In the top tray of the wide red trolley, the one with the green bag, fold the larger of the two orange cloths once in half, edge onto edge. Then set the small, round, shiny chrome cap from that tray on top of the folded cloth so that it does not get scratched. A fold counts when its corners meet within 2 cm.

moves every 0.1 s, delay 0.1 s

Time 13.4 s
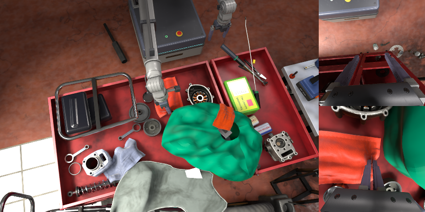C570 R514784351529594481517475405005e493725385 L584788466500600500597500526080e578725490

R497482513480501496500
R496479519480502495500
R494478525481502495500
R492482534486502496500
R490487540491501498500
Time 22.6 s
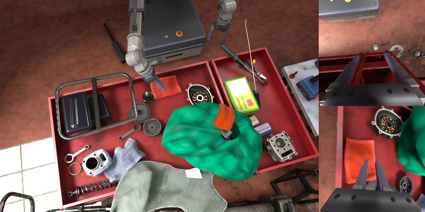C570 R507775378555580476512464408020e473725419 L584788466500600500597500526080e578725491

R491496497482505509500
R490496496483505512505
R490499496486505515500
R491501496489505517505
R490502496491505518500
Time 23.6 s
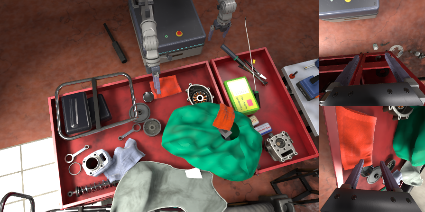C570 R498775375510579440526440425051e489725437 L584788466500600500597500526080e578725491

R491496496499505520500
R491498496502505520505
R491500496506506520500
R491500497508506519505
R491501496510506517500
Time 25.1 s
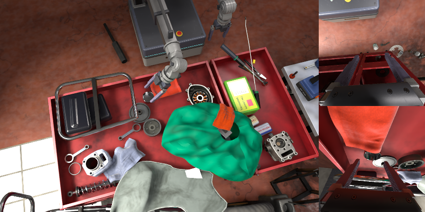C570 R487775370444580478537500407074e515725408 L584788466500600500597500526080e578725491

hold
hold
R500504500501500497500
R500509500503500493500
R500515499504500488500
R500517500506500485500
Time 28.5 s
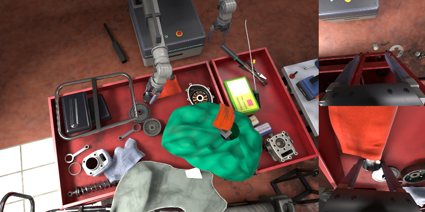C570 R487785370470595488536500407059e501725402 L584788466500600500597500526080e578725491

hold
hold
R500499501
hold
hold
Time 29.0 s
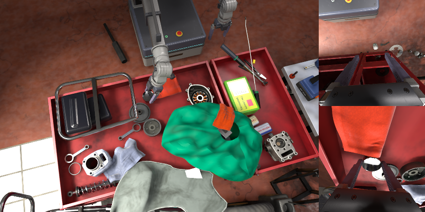C570 R487782370470595488536500407059e501723402 L584785466500600500597500526080e578723490

R500498500500500501500
R500496500499500504500
R500492500497500508500
R501487501495500512500
R504482502493500516500
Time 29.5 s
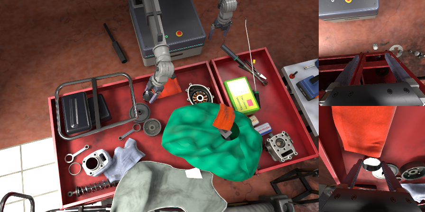C570 R487781370466593487536500407059e503723403 L584785466500600500597500526080e578723490

R513480508493500516500
R523481514494500514500
R532487520497500509500
R535493522
R538501524501500498500
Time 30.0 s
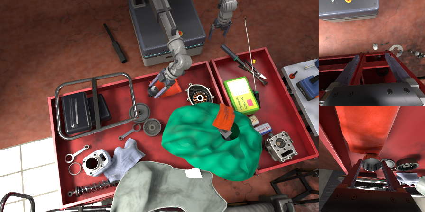C570 R494774374446581478536500407059e520723412 L584785466500600500597500526080e578723490

R537508523503500493500
R529514518505500487500
R519517512506500484500
R508516506506500484500
R503512502505500486500
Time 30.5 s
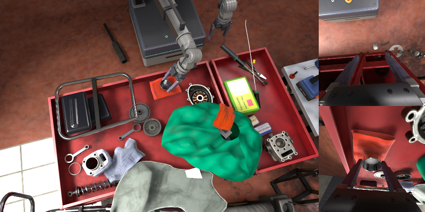C570 R510778384456588483536500407059e527723418 L584785466500600500597500526080e578723490

R501507500504500490500
R500504500503500494514
hold
hold
hold
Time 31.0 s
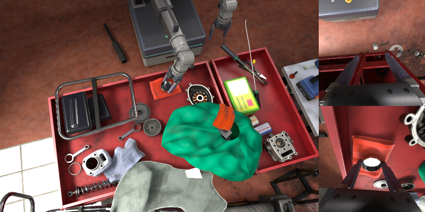C570 R511782384470595488537500407061e521723415 L584785466500600500597500526080e578723491

hold
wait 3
R500497500 L500497501
R500492500e499493500 L500492501e500493500
R500484500e499485500 L500484500e500485500
R500476501e500479501 L500476500e500479500
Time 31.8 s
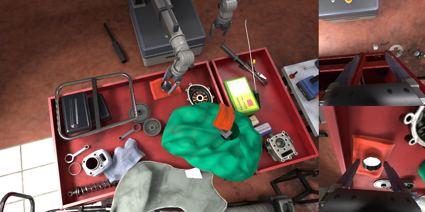C570 R510781384470595488537500407073e521722415 L584785466500600500597500526080e578722491

R500469501e502475502 L500469500e500475500
R500468500e503475502 L500467500e500475500
R500468500500500499500e502475501 L500468500e500475500
R500468500e501475501 L500467500e500475500
R500469501e500475501 L500468500e500475500
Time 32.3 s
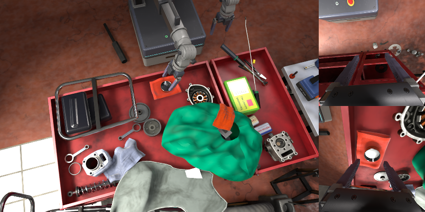C570 R510769384468594488536500407073e522710415 L584773466500600500597500526080e578710490

R500469500e501475500 L500467500e500475500
R500469500e500475500 L500468500e500475500
R500473500e498475499 L500472501e500475501
R500480500e497480499 L500479501e500480501
hold
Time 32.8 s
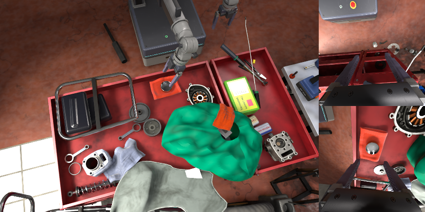C570 R511757384469594488537500407073e521698415 L584761466500600500597500526080e578698490

hold
hold
hold
L499499500
hold
hold
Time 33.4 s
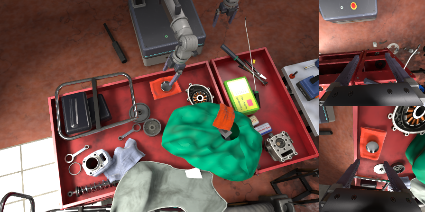C570 R511755384470595488537500407073e521695415 L584758466500600500597500526080e578695491

hold
hold
hold
hold
hold
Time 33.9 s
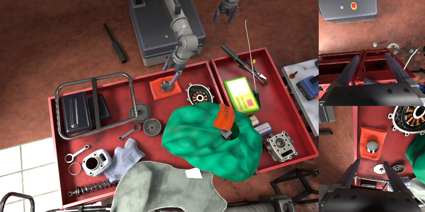C570 R511755384470595488537500407073e521695415 L584758466500600500597500526080e578695491

hold
hold
hold
hold
hold
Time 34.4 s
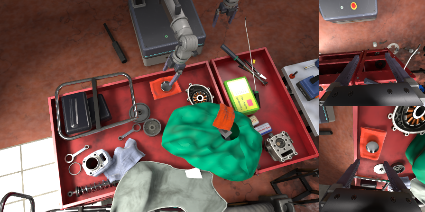C570 R511755384470595488537500407073e521695415 L584758466500600500597500526080e578695491

done
